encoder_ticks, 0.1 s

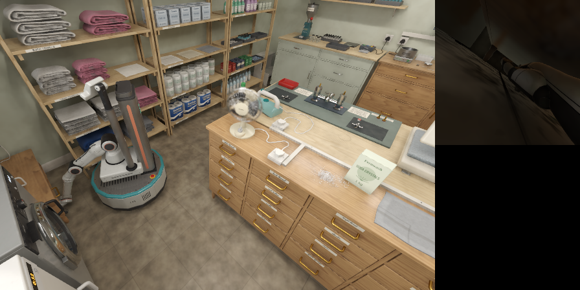R joints -1 114 40 -12 -66 31, 820 152 -36, 61 30 -74, 66 33 68, 26, tips 91 136 113, 33 179 161, 5 188 167, -21 182 159, -52 162 135. Torso joints 7. Base. Camera -312 1428 1662, -27 -69 -66, -94 35 2
2033,3342,2501,1908,1301,2400,26,91,136,113,33,179,161,5,188,167,-21,182,159,-52,162,135,7,0,0,2048

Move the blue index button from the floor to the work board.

2033,3342,2500,1909,1300,2399,5,92,136,113,33,147,168,6,143,170,-20,140,165,-49,131,145,7,0,0,2048
